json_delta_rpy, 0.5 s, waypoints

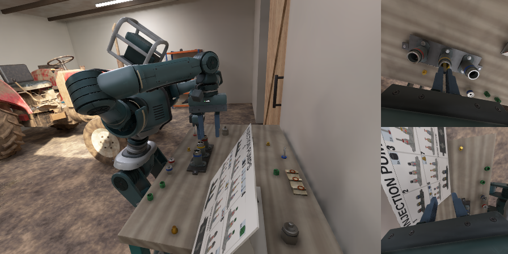R 404 -291 265, 2 -5 -100, -99 -10 -1, 35. L 301 3 118, -1 -1 -100, 7 -100 1, 8. Base. Camera 499 -822 495, -26 90 -35, 96 25 -9

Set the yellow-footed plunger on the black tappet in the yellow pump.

{"right": {"position": {"x": 63.9, "y": 109.2, "z": 10.2}, "rotation": {"roll": -7.9, "pitch": -0.7, "yaw": 19.5}}, "left": {"position": {"x": -0.6, "y": -0.2, "z": -19.0}, "grip": 0.19}}
